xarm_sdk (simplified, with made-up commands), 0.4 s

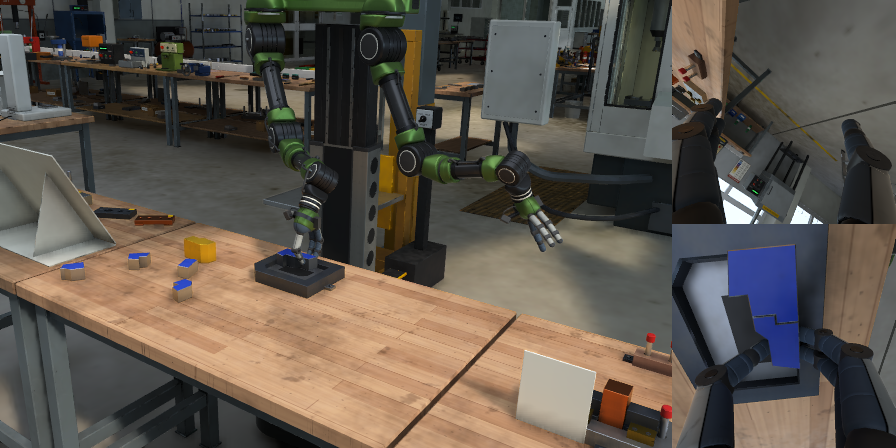R 511 205 948, -5 -2 -100, -99 12 5, 26, tips 0 -21 145, 12 22 146, -12 21 147. L 246 825 1026, 19 62 -77, -83 -32 -46, 126, tips 0 75 145, 12 -74 147, -12 -74 147. Base. Camera 1988 1062 1621, -84 -44 -32, -47 88 2
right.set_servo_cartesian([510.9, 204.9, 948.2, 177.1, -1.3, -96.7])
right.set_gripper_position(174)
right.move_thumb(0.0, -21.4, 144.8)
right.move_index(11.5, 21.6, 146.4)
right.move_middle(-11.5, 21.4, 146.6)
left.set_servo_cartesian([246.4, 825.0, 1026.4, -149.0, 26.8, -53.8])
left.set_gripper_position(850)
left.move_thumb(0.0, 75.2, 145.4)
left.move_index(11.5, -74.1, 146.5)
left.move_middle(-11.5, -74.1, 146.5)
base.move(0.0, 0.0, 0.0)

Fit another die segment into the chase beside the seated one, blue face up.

right.set_servo_cartesian([510.4, 204.4, 945.1, 176.9, -1.5, -96.6])
right.set_gripper_position(249)
right.move_thumb(0.0, -28.1, 144.9)
right.move_index(11.5, 27.9, 146.5)
right.move_middle(-11.5, 27.8, 146.7)
left.set_servo_cartesian([246.5, 825.1, 1026.4, -149.0, 26.7, -53.8])
